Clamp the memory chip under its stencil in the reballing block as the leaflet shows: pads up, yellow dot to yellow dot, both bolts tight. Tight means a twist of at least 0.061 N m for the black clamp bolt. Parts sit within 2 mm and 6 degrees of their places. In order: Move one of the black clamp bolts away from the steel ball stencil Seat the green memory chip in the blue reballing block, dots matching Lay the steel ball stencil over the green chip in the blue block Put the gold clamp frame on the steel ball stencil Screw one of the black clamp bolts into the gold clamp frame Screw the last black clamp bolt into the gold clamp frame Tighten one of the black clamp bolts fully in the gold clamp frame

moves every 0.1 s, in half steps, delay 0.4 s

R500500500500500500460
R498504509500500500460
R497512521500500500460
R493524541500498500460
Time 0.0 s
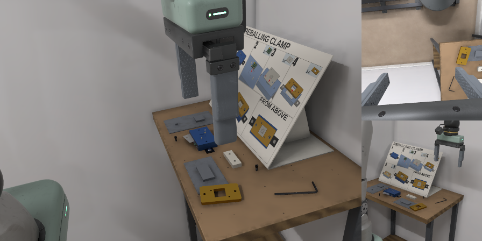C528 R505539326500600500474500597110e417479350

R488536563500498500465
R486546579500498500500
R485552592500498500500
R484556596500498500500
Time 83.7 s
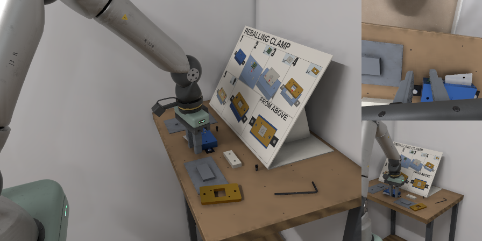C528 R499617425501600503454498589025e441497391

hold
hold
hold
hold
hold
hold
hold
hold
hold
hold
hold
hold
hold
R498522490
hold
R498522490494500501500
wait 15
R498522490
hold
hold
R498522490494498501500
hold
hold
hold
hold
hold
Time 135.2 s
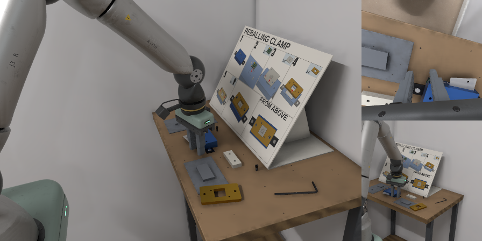C528 R500617423500600503443498582026e443497388

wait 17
R501518496494500501500
R500512500
R500504500494500499500
R502498500496498499495
R502494500498490499500
R500494500498478500500
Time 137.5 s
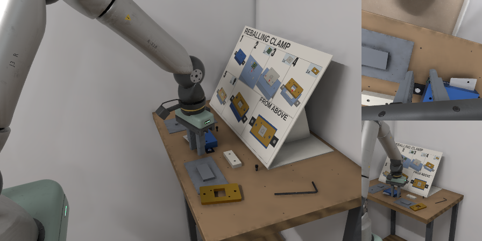C528 R500617423500600503443498582025e443497388

R499496502498456500500
R501498504500436500500
R499500506500428500500
R499500506500428500500
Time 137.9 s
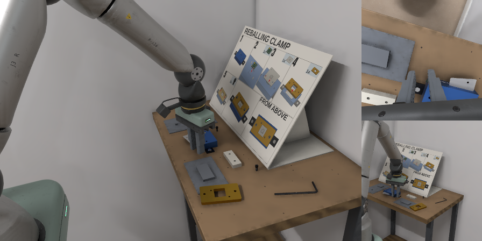C528 R500616423500600500438500578020e442497388

R499502504500438500500
R500504502500454500500
R500510502500476500500
R500514502
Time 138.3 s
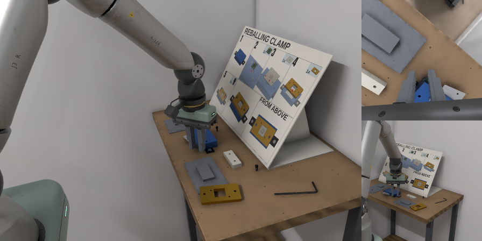C528 R500616424500600500412500547020e444497386

hold
hold
hold
R500500500500500500487
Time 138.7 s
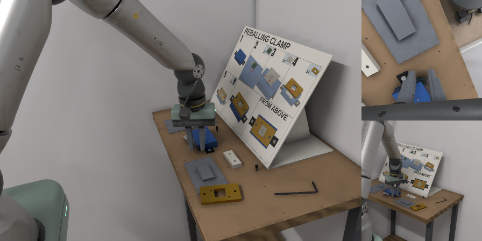C528 R500617425500600500401500513020e447497384

hold
hold
hold
hold
